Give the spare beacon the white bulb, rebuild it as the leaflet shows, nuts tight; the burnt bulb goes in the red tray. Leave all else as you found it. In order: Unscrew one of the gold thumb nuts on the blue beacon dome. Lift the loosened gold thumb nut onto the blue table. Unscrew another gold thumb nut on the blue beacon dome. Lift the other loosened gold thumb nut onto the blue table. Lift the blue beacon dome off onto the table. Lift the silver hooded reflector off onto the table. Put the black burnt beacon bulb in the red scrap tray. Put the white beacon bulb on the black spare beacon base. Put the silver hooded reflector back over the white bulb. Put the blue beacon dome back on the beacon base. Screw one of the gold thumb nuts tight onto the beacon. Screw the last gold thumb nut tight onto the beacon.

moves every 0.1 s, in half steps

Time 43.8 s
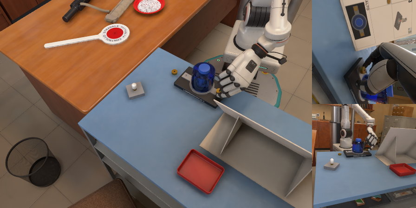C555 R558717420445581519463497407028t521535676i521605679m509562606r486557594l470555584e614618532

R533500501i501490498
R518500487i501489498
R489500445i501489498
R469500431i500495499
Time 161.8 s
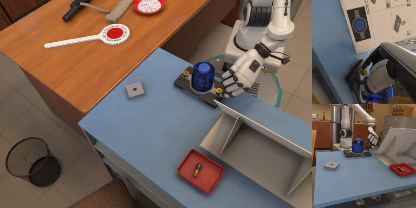C555 R559717419444581518464496407024t522536676i522601678m509561605r486558594l470556584e614618532

R466500520i499497500
R474502527i499494500
R475502500i499491499
R465500447500500500500i500490499
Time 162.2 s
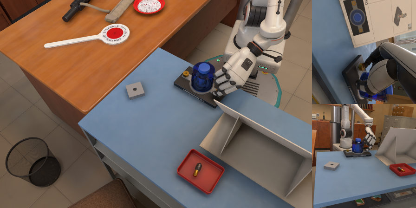C555 R553717422445581519463496407025t522535676i521600678m509561605r486557594l470555584e614618533

R475500431i500495499
R502500466i500501500
R525496491
R534496491t503505500
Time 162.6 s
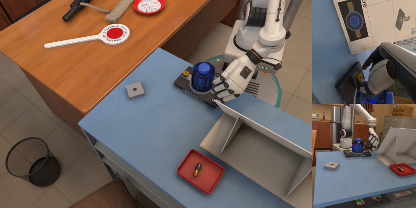C555 R552717413445581520463497407029t519530677i521598678m509561605r486557594l470555584e613618524

R531496483t503506500i500501500
R525498474t504508499
R525498500t504510499
R532498556t503511498
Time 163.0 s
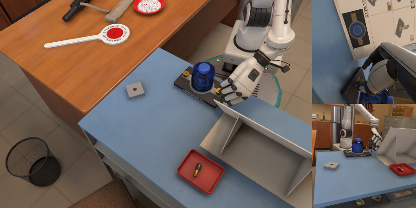C555 R558717410445581519463497407025t522534677i521598678m509562605r486557594l470555584e613618523

R521498573t501503499
R495498540t499498500
R476500510t498496501
R466502509
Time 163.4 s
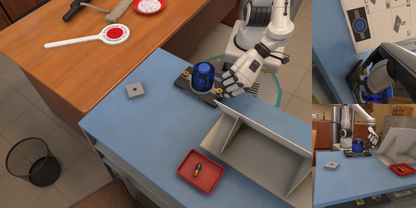C555 R560717419444581518464496407023t523537676i522600678m509562605r486557594l470555584e614618533

R466502520
R474500530i500495500
R485500527i500492499
R493500516i500490499
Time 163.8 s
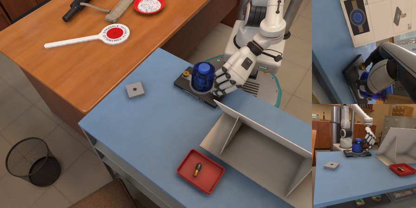C555 R553717424445581519463496407028t521534677i521605679m509561605r486557594l470555584e615618535

Ri501490499
Ri501489499
hold
R500502494i501489498
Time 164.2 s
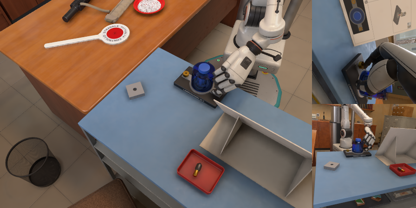C555 R553717424445581519463496407026t521534677i520602679m509561605r486557594l470555584e615618536

R485502458i502489498
R475502425i502490498
R491502441i501499500
R514500480i499505501
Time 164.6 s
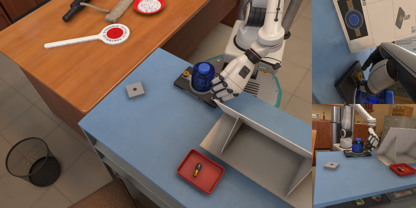C555 R550717413445581520462498407024t520532677i522592677m509561605r486557594l470555584e613618523

R530496493i499507501
R534496485
R528498477t504506499
R522498480t504507499
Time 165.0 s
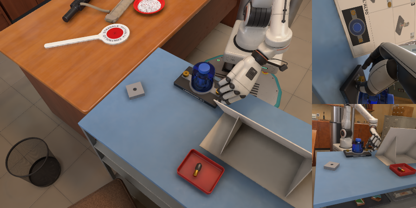C555 R556717412445581519463497407029t519529677i522598678m509562605r486557594l470555584e613618522

R527498526t503508499
R528498572t501506499
R508498561t499500500
R483500523t499498500
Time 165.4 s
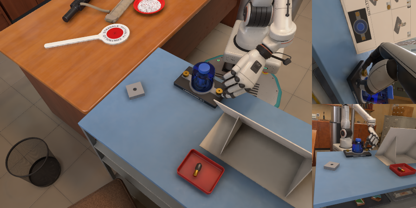C555 R561717419444581518463496407022t523537676i522598678m509562605r486557594l470555584e614618532

R470502507
R466502515t499498500i499499500
R468502524
R473502522i499493499
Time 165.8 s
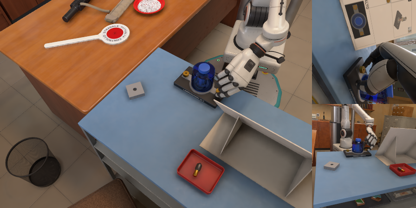C555 R555717421445581518464496407027t522535676i521605679m509562605r486557594l470555584e614618534

R470500476i500491499
R468500433i500491499
R488502444i500497500
R515500481i500501500
